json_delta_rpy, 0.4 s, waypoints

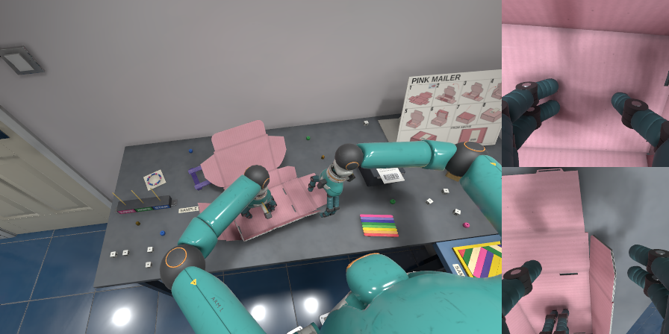R 431 -67 72, 0 20 -98, -100 0 0, 85, tips 0 -52 145, 12 50 147, -12 50 147. L 490 134 24, -1 0 -100, -2 100 0, 51, tips 0 34 146, 12 -34 147, -12 -33 146. Base. Camera 146 251 848, 54 -16 -83, -36 -93 -5

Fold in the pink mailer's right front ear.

{"right": {"position": {"x": 18.0, "y": 4.3, "z": -34.6}, "rotation": {"roll": 0.0, "pitch": 0.2, "yaw": 0.2}, "thumb": {"thumb_x": 0.0, "thumb_y": -0.1, "thumb_z": 0.3}, "index": {"index_x": 0.0, "index_y": 0.4, "index_z": 0.0}, "middle": {"middle_x": 0.0, "middle_y": 0.4, "middle_z": 0.0}}, "left": {"position": {"x": -0.1, "y": 0.0, "z": -14.9}, "rotation": {"roll": -0.1, "pitch": 0.0, "yaw": 0.1}, "thumb": {"thumb_x": 0.0, "thumb_y": -0.1, "thumb_z": 0.0}, "index": {"index_x": 0.0, "index_y": 0.1, "index_z": -0.6}, "middle": {"middle_x": 0.0, "middle_y": 0.0, "middle_z": 0.1}}, "base": {"forward": 0.2, "left": 0.1, "turn_left": 0.0}}
